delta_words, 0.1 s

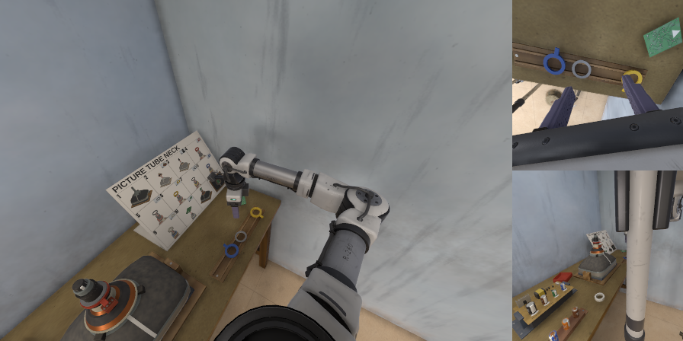R -71 572 447, 0 100 0, 4 0 100, 70. Base. Head 13 41. Camera 728, 0 66 75, 100 0 0

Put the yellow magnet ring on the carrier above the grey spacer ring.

R right 31 down 34 away 34 cw 2 B500500500 E501500
